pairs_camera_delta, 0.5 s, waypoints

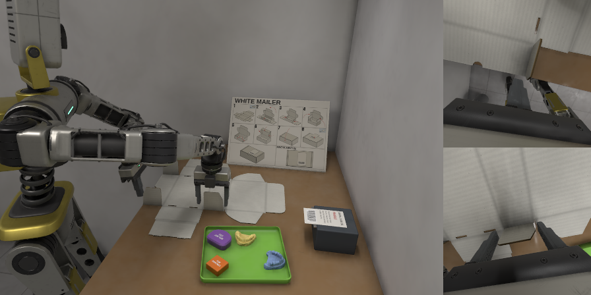R -31 180 1073, 0 91 41, 99 6 -14, 82. L -289 160 1126, 15 91 39, -15 41 -90, 0. Base. Camera 641, -1 -91 -41

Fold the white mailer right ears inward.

R: position x=-10 y=-2 z=+0 | L: position x=+9 y=+7 z=-17 rotation rx=-0.2 ry=-0.1 rz=-0.3 | base forward=+0 left=+0 turn_left=+0.0
